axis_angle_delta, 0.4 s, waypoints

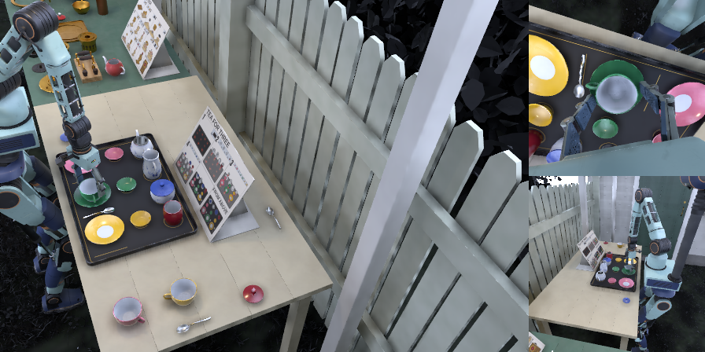R 225 -230 68, 0 0 -100, -51 86 0, 96. Base. Camera 126 -1606 1443, 36 61 -70, 90 -44 9

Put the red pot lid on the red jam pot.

position: 1.8 -0.3 2.7; rotation: -0.03 -0.78 0.62 0.1
base: 0.0 0.0 0.0
